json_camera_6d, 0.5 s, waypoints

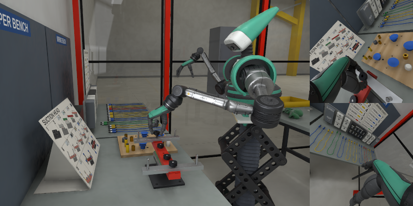R 239 -212 1810, -1 98 21, -98 -4 17, 96, tips 15 -12 123, 21 106 124, 4 106 125, -13 107 122, -28 104 102. L 9 131 1042, -2 98 20, 95 8 -29, 13, tips 15 -27 124, 15 -67 125, 7 -44 67, -10 -41 60, -22 -40 54. Base. Camera 463, 1 -98 -20
{"right": {"position": [0.239, -0.212, 1.810], "rotation": [-0.180, 0.203, -0.962, -0.984, -0.044, 0.174], "gripper": 0.096, "thumb": [0.015, -0.012, 0.123], "index": [0.021, 0.106, 0.124], "middle": [0.004, 0.106, 0.125], "ring": [-0.013, 0.107, 0.122], "little": [-0.028, 0.104, 0.102]}, "left": {"position": [0.009, 0.131, 1.042], "rotation": [0.298, -0.191, 0.935, 0.954, 0.076, -0.289], "gripper": 0.013, "thumb": [0.015, -0.027, 0.124], "index": [0.015, -0.067, 0.125], "middle": [0.007, -0.044, 0.067], "ring": [-0.010, -0.041, 0.060], "little": [-0.022, -0.040, 0.054]}, "base": [0.000, 0.000, 0.000]}

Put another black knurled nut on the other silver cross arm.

{"right": {"position": [0.239, -0.212, 1.810], "rotation": [-0.180, 0.203, -0.962, -0.984, -0.044, 0.174], "gripper": 0.096, "thumb": [0.015, -0.012, 0.123], "index": [0.021, 0.106, 0.124], "middle": [0.004, 0.106, 0.125], "ring": [-0.013, 0.107, 0.122], "little": [-0.028, 0.104, 0.102]}, "left": {"position": [0.009, 0.140, 1.043], "rotation": [0.298, -0.191, 0.935, 0.954, 0.076, -0.289], "gripper": 0.000, "thumb": [0.016, -0.032, 0.123], "index": [0.016, -0.063, 0.125], "middle": [0.007, -0.044, 0.067], "ring": [-0.010, -0.042, 0.059], "little": [-0.021, -0.040, 0.054]}, "base": [0.000, 0.000, 0.000]}
